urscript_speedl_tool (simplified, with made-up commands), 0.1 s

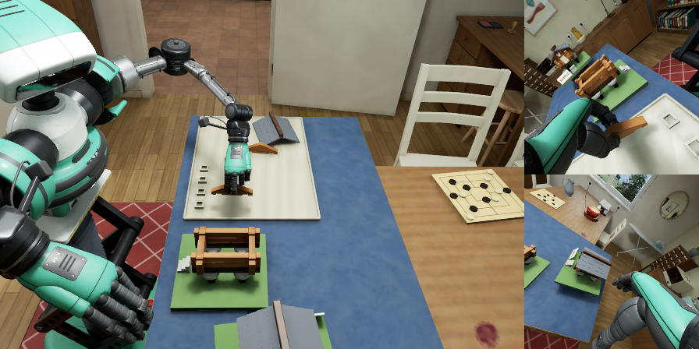R -204 513 310, 0 100 0, 99 -1 -13, 96, tips 15 -12 123, 21 106 124, 4 106 125, -13 107 122, -28 104 102. L -67 814 904, 0 100 0, 2 0 100, 11, tips 15 -34 124, 24 -59 125, 7 -60 125, -10 -41 57, -21 -41 52. Base. Camera 915, 2 64 76, 100 -3 0

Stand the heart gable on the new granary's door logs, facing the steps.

right: speedl(in_tool([0.000, 0.000, 0.000, 0.00, 0.00, 0.00]), a=5)
right: rq_move(0)
right: set_thumb([0.000, 0.000, 0.000])
right: set_index([0.000, 0.000, 0.000])
right: set_middle([0.000, 0.000, 0.000])
right: set_ring([0.000, 0.000, 0.000])
right: set_little([0.000, 0.000, 0.000])
left: speedl(in_tool([0.023, -0.183, -0.110, 0.00, 0.08, 1.11]), a=5)
left: rq_move(255)
left: set_thumb([0.000, 0.000, 0.000])
left: set_index([0.000, 0.000, 0.000])
left: set_middle([0.000, 0.000, 0.000])
left: set_ring([0.000, 0.000, 0.000])
left: set_little([0.000, 0.000, 0.000])
set_base([0.000, 0.000, 0.00])
